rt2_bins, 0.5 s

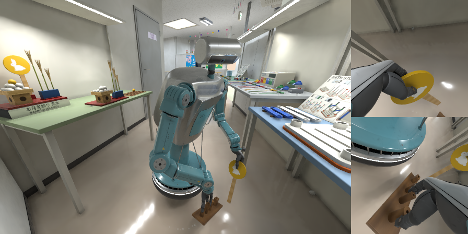R 342 -178 263, 14 -42 -90, -4 90 -43, 78, tips 15 4 125, 21 97 127, 5 96 126. L 410 175 345, 9 -47 -88, -31 -85 43, 4, tips 15 -38 124, 21 -56 125, 4 -57 125. Base. Camera 545 -674 1036, -61 71 -37, 76 65 -1

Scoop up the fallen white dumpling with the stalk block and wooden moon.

0 128 128 128 128 128 128 87 128 128 128 128 128 128 128 128 128 140 157 114 172 138 182 255 128 128 128 128 128 128 128 128 128 128 128 128
